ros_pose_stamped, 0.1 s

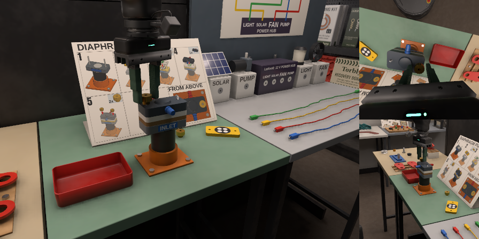R 251 556 179, 0 0 -100, -90 43 0, 36. Camera -204 329 340, 87 29 -40, 32 -95 1
pose: {position: {x: 0.2513, y: 0.5558, z: 0.1793}, orientation: {x: 0.535, y: -0.845, z: 0.002, w: 0.000}}
gripper: {position: 0.0359}

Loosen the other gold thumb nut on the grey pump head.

pose: {position: {x: 0.2507, y: 0.5561, z: 0.1796}, orientation: {x: 0.485, y: -0.875, z: 0.002, w: 0.000}}
